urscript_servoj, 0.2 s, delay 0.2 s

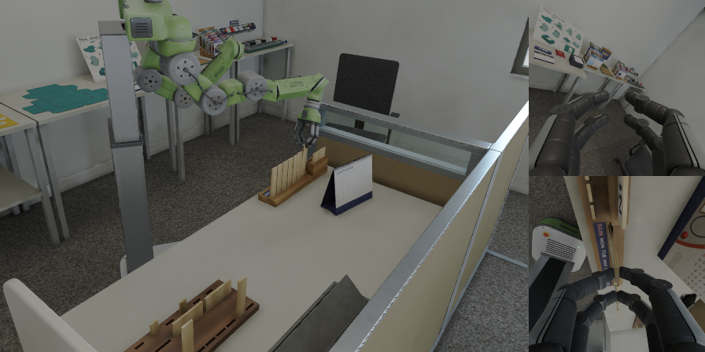R joints -10 39 48 4 42 -144 122, 582 -175 187, -30 -30 -91, 54 -84 10, 0, tips 18 -8 145, 18 8 147, -18 5 145, -18 -5 145. L joints 7 -27 73 88 72 105 -42, 422 483 451, 11 98 -15, 82 0 58, 20, tips 19 18 147, 18 -18 147, -18 -18 147, -18 18 147. Torso joints 712. Base. Camera -148 -1664 939, 31 82 -48, 94 -33 4
servoj([-0.1668, 0.6893, 0.8389, 0.0625, 0.7316, -2.5171, 2.1339]) # right
rq_move(255) # right
set_thumb([0.018, -0.008, 0.145]) # right
set_index([0.018, 0.008, 0.147]) # right
set_middle([-0.018, 0.005, 0.145]) # right
set_ring([-0.018, -0.005, 0.145]) # right
servoj([0.1206, -0.4760, 1.2687, 1.5367, 1.2640, 1.8253, -0.7301]) # left
rq_move(215) # left
set_thumb([0.019, 0.018, 0.147]) # left
set_index([0.018, -0.018, 0.147]) # left
set_middle([-0.018, -0.018, 0.147]) # left
set_ring([-0.018, 0.018, 0.147]) # left
set_torso([0.712])
set_base([0.000, 0.000, 0.0000])

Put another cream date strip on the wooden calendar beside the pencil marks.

servoj([-0.1574, 0.6514, 0.8649, 0.0917, 0.7248, -2.5066, 2.1027]) # right
set_thumb([0.018, 0.007, 0.138]) # right
set_index([0.019, -0.019, 0.131]) # right
set_middle([-0.018, -0.017, 0.132]) # right
set_ring([-0.018, 0.017, 0.132]) # right
set_index([0.018, -0.018, 0.146]) # left
set_ring([-0.018, 0.019, 0.147]) # left
set_base([0.000, 0.000, 0.0001])
